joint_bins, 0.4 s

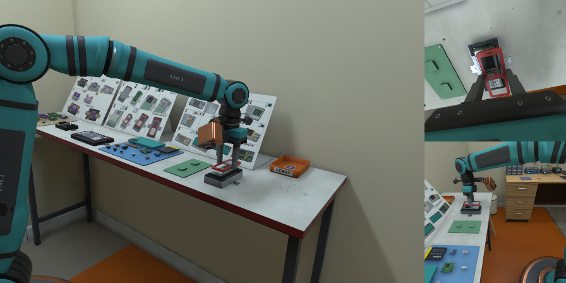R joints -10 6 98 0 76 151, 703 113 67, 0 -1 -100, 63 -78 1, 47. Base. Camera 411 -744 392, 26 93 -27, 97 -25 6

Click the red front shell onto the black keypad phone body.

126 128 129 128 126 130 83 128 128 128
